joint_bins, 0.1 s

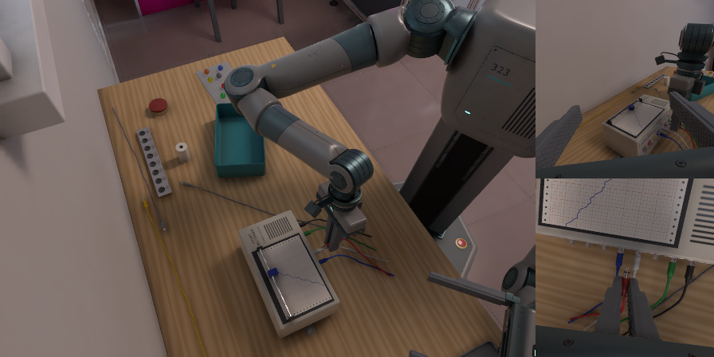R joints 66 46 -75 128 -112 92 109, 503 -187 90, 14 8 -99, -50 -85 -14, 10. L joints 34 1 6 108 79 -97 144, 616 31 287, 17 -97 -16, -98 -18 6, 128. Torso joints 693. Base. Camera 892 -102 948, -44 -32 -84, -57 82 -1

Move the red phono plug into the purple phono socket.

125 131 127 129 124 126 127 0 128 128 128 128 128 128 128 255 128 128 128 128
